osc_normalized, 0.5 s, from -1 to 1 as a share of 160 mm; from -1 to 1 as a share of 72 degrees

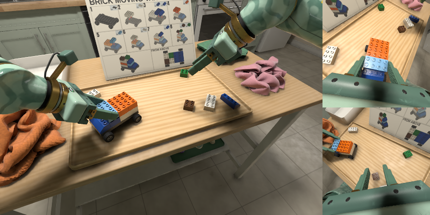R 560 -261 149, 43 44 -79, 71 -71 0, 37. L 552 9 80, 27 -62 -74, -92 -40 0, 63. Base. Head -21 45. Camera 225 -29 379, 66 -25 -71, -35 -94 0

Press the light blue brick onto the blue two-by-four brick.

[0.000, 0.000, 0.000, 0.000, 0.000, 0.000, 0.32, 0.004, -0.007, -0.082, 0.009, 0.010, -0.001, 0.12, 0.000, 0.000, 0.000, 0.000, 0.000]
